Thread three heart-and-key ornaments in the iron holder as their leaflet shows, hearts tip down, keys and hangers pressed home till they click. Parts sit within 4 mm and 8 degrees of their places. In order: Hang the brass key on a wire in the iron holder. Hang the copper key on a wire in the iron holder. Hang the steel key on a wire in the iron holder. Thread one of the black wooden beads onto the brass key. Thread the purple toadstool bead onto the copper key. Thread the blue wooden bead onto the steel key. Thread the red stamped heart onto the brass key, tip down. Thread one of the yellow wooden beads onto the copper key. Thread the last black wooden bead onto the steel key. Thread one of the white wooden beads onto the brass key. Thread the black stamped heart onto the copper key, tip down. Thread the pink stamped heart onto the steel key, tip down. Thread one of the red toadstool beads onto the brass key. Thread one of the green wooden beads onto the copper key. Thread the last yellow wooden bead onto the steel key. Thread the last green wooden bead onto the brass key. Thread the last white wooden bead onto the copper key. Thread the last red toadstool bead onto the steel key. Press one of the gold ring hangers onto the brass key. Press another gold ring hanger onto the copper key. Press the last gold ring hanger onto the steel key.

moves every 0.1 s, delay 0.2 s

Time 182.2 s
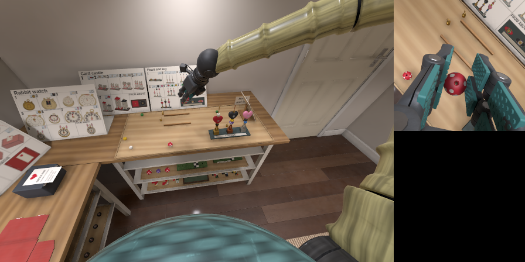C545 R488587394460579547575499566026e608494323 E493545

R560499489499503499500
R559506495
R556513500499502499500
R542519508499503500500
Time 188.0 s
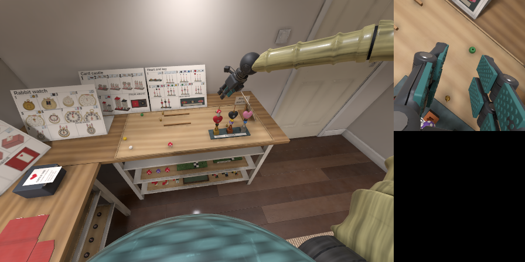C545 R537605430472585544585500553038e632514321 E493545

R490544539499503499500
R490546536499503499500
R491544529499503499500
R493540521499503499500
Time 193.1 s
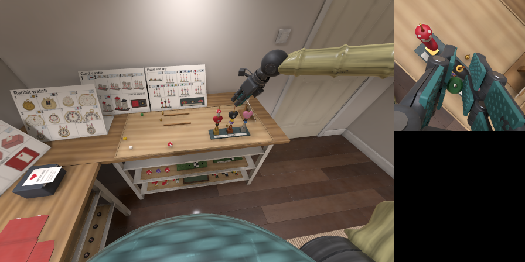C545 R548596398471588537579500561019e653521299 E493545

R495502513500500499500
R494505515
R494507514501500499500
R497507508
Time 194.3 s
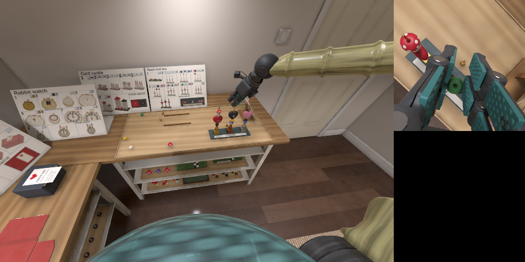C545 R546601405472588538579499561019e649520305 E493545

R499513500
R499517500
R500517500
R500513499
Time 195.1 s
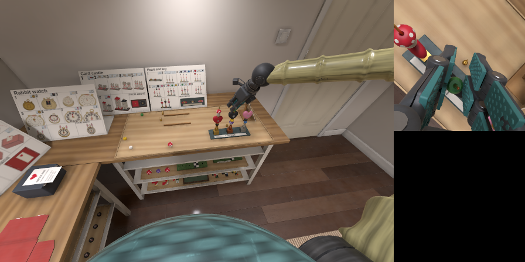C545 R546609405472588538579499561024e648521308 E493545

hold
hold
hold
R501495497
R504488494
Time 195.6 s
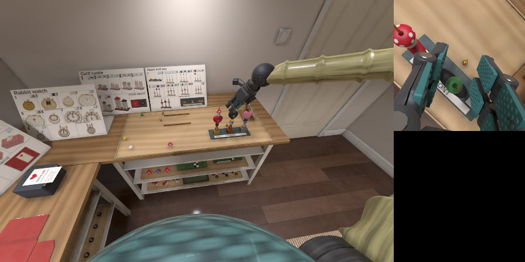C545 R546609405472588538579499561038e648521308 E493545

R505478490501499500500
R502471486501498501500
R489470484501495501500
R472475484501492501500
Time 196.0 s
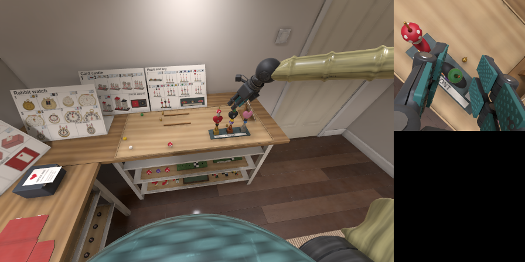C545 R548602401472588538579498562038e650521304 E493545

R455484485501490502500
R444492486502488503500
R440499488502488503500
R439504490502488503500
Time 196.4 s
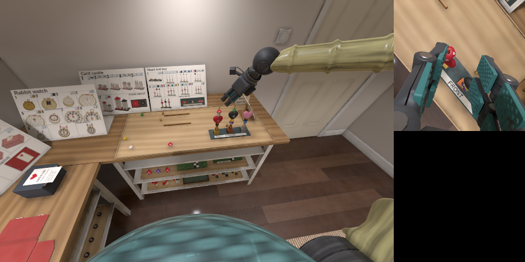C545 R534592395465586536570499571038e649518303 E493545

R439509493502488503500
R439512494502489503500
R440515495502489504500
R440517495502489504500
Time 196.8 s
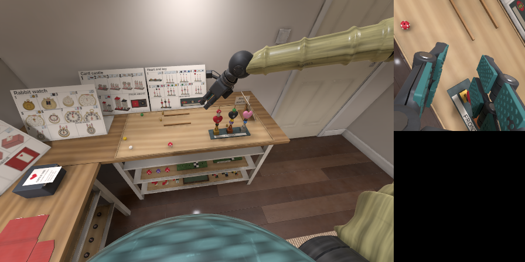C545 R507594391456584531557499582038e636512315 E493545

R440518496502489504500
R441519497502490504500
R442521497501490504500
R442522497501490504500
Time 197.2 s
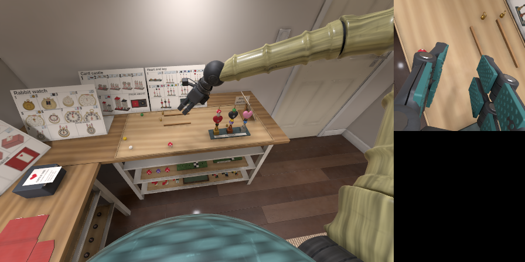C545 R481601389448581526543499590038e618511330 E493545

R442523499501490504500
R442523499501490504500
R443524499501491504500
R443524499501491505500
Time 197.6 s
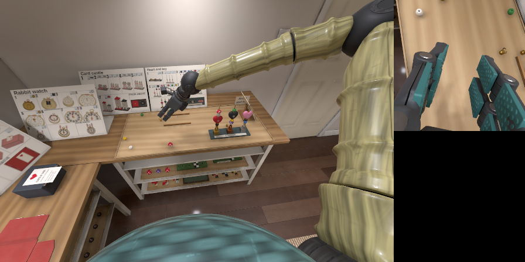C545 R456610388441578518528500596038e599517345 E493545

R443525499501490505500
R444526500501490504500
R444526501501491504500
R444525500501491505500e459544519
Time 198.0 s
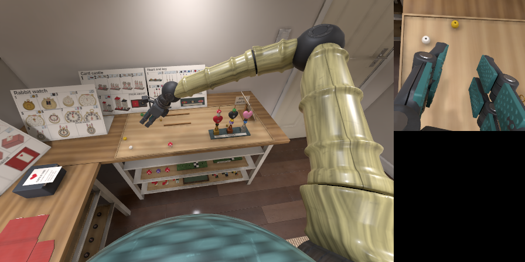C545 R431620387434575509514500599038e580530358 E493545

R444526500501491505500e460547516
R445526500500491505500e460552513
R450525500500491504500
R457522500500492504500
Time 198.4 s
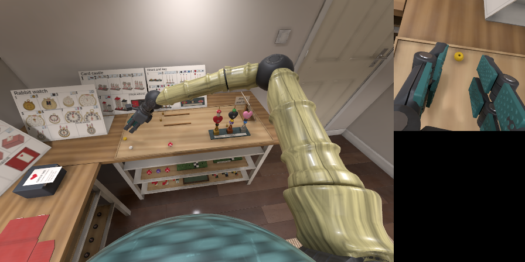C545 R406630387430571499499500600038e562551366 E493545

R470516500501494504500
R483511500501496503500
R493506500500498501500
hold
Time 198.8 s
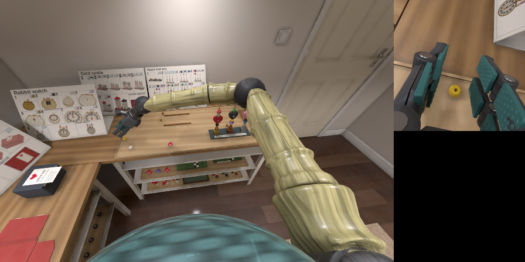C545 R390638387427567491488500599038e548571369 E493545

hold
hold
R501507504
R501514506
R501523505
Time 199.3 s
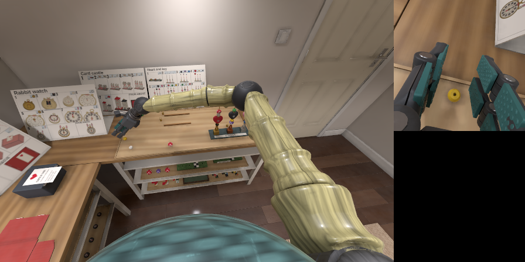C545 R389639387427567490486500599038e547574369 E493545

R500527503501500501500
R500523500
R500515500
hold
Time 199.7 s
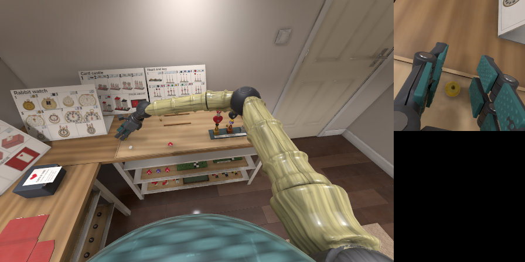C545 R389647389426567490486500599038e546581369 E493545

R501503500
hold
R500501500
R500501500500500500477
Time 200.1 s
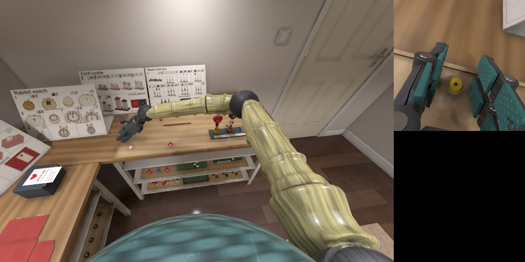C545 R389651389426567490486499599038e546584369 E493545

hold
R500501500
hold
R500499500
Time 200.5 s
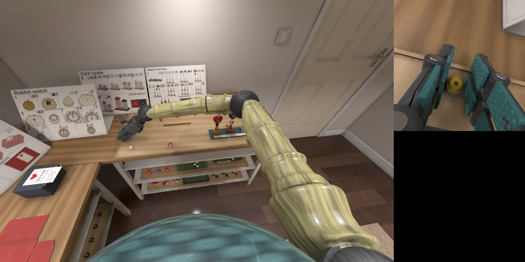C545 R390651389426567490486499599020e546584369 E493545

R500494500500500500494
R500487500
R504475499500503500500
R511465499500506500500e513452500
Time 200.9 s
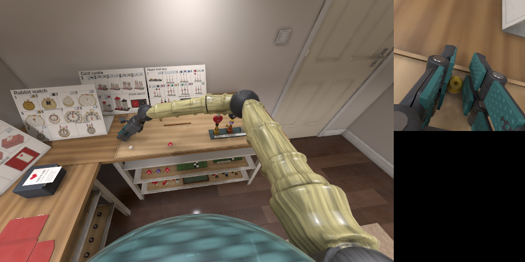C545 R389650389426566490486499599019e546583369 E493545

R524461499500509499500
R536463499499512499500
R545468500499513499500e537438490
R549473499500514499500e540447487
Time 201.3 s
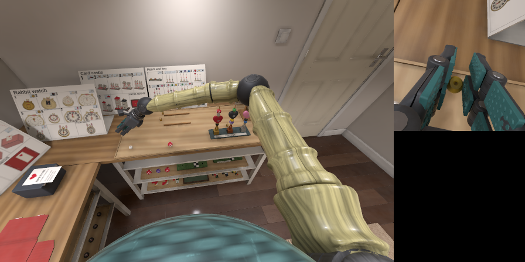C545 R395636389426567497495499600019e552564369 E493545

R551477498500514499500
R553479498499514499500e536445478
R555481499499515498500e543463480
R556484499500515498500
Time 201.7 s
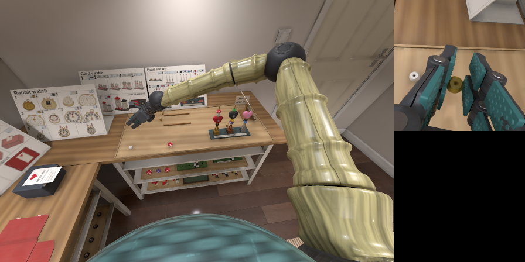C545 R416623388427567513517499599019e567538362 E493545

R558486501500515499500
R557487501499515499500
R557487501499515499500
R557488502500515499500
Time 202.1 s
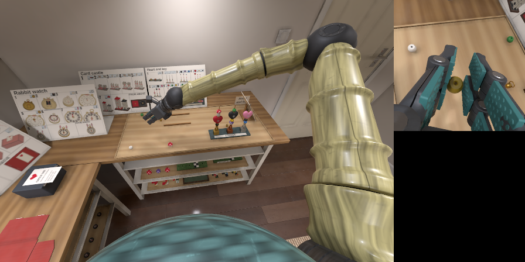C545 R441615388433568529539499592019e589530355 E493545

R558489503500515499500
R559490503500515499500
R559490502499516499500
R559490503499516499500e544502469
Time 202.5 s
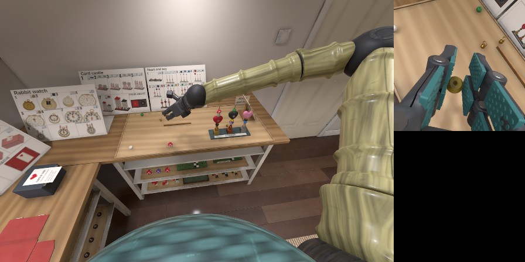C545 R466609389441568543558500581019e612530345 E493545

R559491504500515498500e543504468
R559492505500515498500
R559492504500515499500
R559492504500514499500
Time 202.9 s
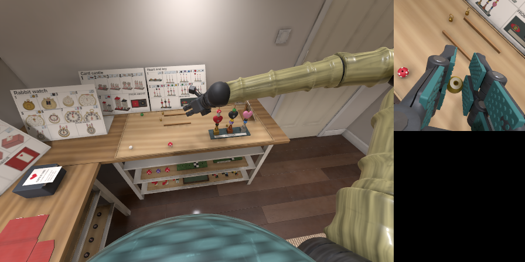C545 R492604389452569555575500566019e632532331 E493545

R560493506500514499500
R560494506500514499500
R560494507501514499500
R561494507501514499500
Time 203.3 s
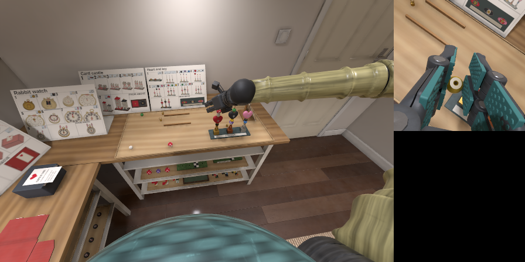C545 R518600391464569563587500549019e649535315 E493545

R561495507501514499500
R560495508501514499500e525524466
R555496508501512499500
R548498508500510499500
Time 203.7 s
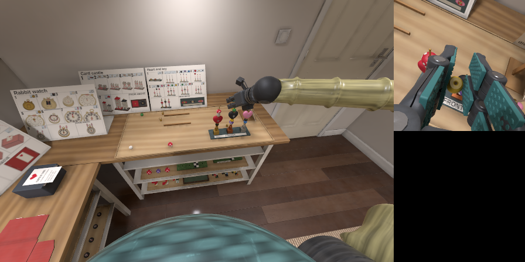C545 R544596394478567570595500531019e663543298 E493545

R536500507500508499500
R522501506501506499500
R511501504
hold
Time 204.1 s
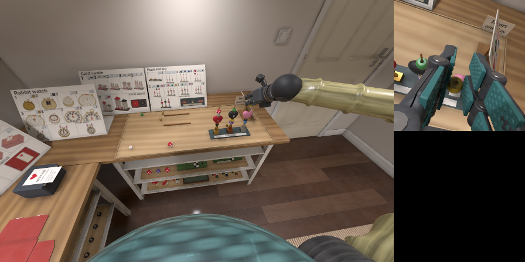C545 R564594397488567573599500516019e670552287 E493545

hold
hold
R500501505
R501501511
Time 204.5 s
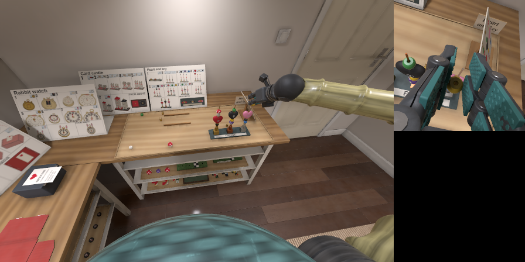C545 R567594398490566574599499514019e671553286 E493545

R502502518
R503504520
R503505515
R501507507500500500500
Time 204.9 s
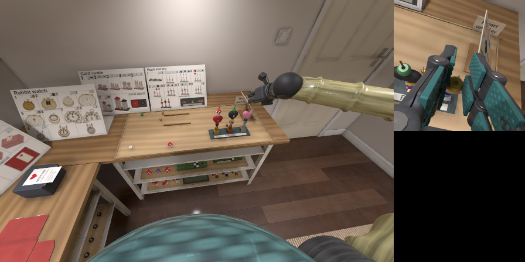C545 R567595402490566574599499514019e670552288 E493545

R500508502
R500508500
R500507500
R500506500
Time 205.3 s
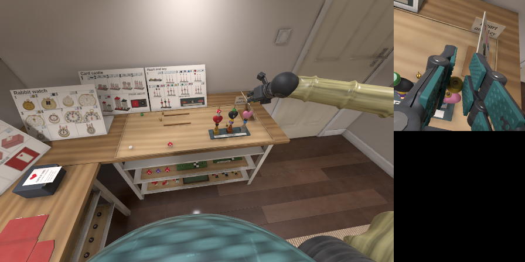C545 R568597407491567574599499514019e669551290 E493545

R499504500
hold
hold
hold
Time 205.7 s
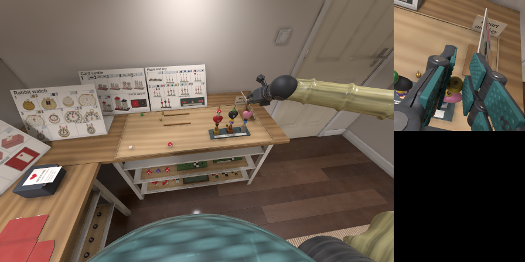C545 R568599407490567574599499513019e669552291 E493545

R500508499
R500516499
R499521500
R499521500
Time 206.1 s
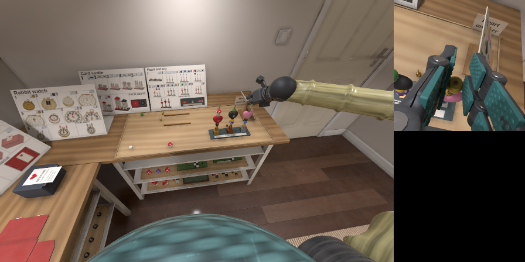C545 R568603406490567574599499514019e669553291 E493545

R499515500
R500510500500500500519
R500505500
hold
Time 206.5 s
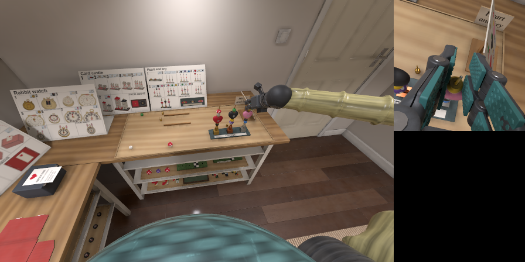C545 R568609407490567574599499514019e669554292 E493545

hold
hold
hold
R500497495
R500491489
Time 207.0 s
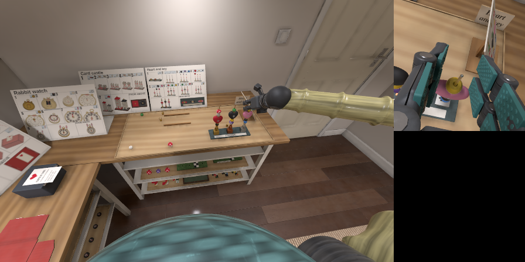C545 R568609407490567574599499513038e669554292 E493545

R500483481
R497477476500499500500
R486476478
R472478484499498500500
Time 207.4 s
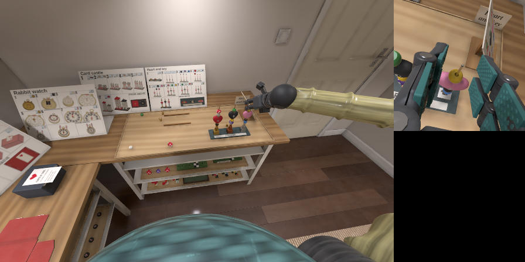C545 R569604401490566574599499514038e671555288 E493545

R456482493499497500500
R445487501500497500500e472465541
R441493506500497500500e464465548
R440498510e460466549
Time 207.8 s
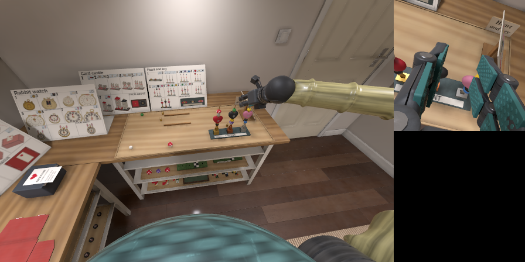C545 R555595395488567574599499517038e668548291 E493545

R441500513500498500500
R442503514500497500500
R442505515500497501500
R443507516500498501500
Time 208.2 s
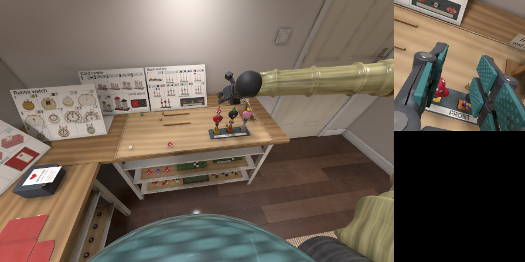C545 R529593400486567573598499520038e650534313 E493545

R444508517500498500500
R444509517501498500500e451494537
R444511517501498501500
R445512518500498501500
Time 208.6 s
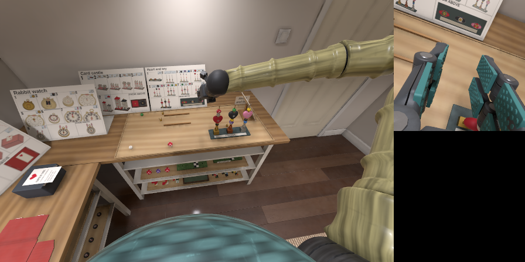C545 R504596407484567572597499523038e628526332 E493545

R446512519
R446512519501498500500
R446514519
R447515520501498501500
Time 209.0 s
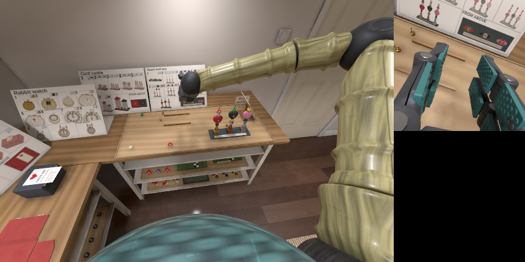C545 R480601415482567572597500525038e605526347 E493545

R447517520
R447517520
R448517520501499500500
R448518519
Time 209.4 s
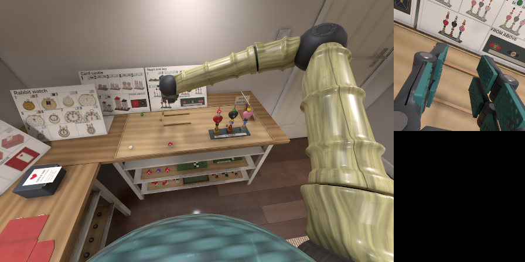C545 R456608423480567572596500527038e581530357 E493545

R449519520500499501500
R449520520500499501500
R450522520
R450523520501499500500
